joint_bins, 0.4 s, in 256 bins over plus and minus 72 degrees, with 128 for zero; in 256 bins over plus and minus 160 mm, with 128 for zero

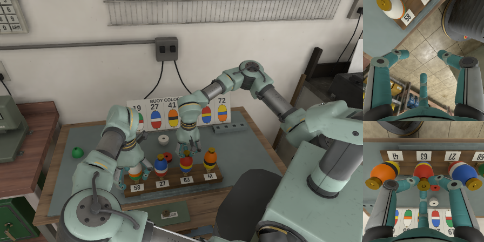R joints 110 24 -108 104 -101 92 -152, 467 -81 189, -1 -1 -100, 94 34 -1, 21, tips 0 -18 145, 16 10 145, -16 9 145. L joints 118 34 -108 96 -101 105 -116, 505 180 268, 0 1 -100, -77 -63 0, 67, tips 0 41 147, 36 -21 146, -36 -21 146. Torso joints 287. Base. Camera 104 456 890, 46 -62 -63, -79 -61 3

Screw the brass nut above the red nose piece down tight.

123 130 134 129 122 134 207 11 128 126 130 131 129 130 126 130 130 128 128 128 128 128 128 128 121 128 128 128 128 128 128 128 128 128 128 128 128 128
